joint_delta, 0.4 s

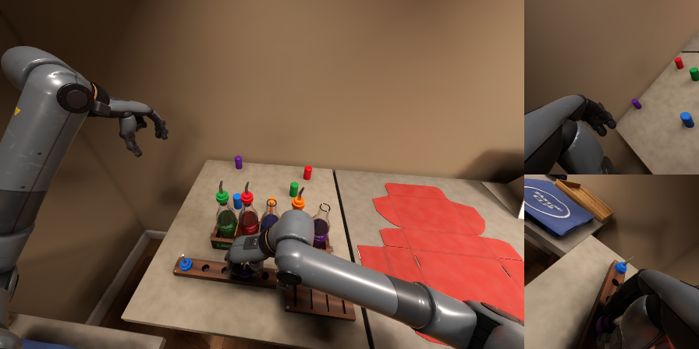R joints 34 35 -62 127 50 -64 -3, 364 90 53, 0 5 -100, 7 100 5, 25, tips 16 24 123, 25 65 124, 6 66 124, -13 41 58. L joints 22 59 13 120 66 -95 15, 540 357 319, 6 -1 -100, -97 25 -7, 64, tips 16 -6 123, 27 -87 125, 6 -87 125, -13 -40 66. Torso joints 687. Base. Head 8 41. Camera 134 11 600, 75 10 -66, 13 -99 0

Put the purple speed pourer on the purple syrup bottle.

R552509583560585418539485t501515497i499493498m500494498r500500500 Lt500500500i500500500m500500500r500500500 B500500500 E501500
